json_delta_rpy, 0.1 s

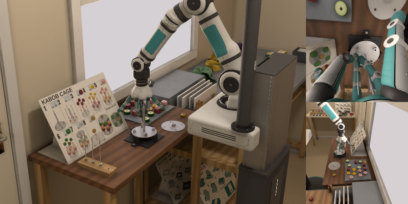R 502 46 970, 0 0 -100, -64 77 0, 1, tips 0 -6 146, 105 -34 136, 6 8 147, -6 7 147, -105 -34 136. Base. Camera -640 1687 1918, 50 -76 -41, -84 -55 0

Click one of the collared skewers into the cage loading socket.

{"arm": {"grip": 0.00, "thumb": {"thumb_x": 0.0, "thumb_y": -0.7, "thumb_z": 0.9}, "index": {"index_x": -2.7, "index_y": 0.4, "index_z": 2.8}, "middle": {"middle_x": 0.9, "middle_y": 0.8, "middle_z": 0.2}, "ring": {"ring_x": -1.7, "ring_y": 1.3, "ring_z": 0.9}, "little": {"little_x": 2.6, "little_y": 0.4, "little_z": 2.8}}}
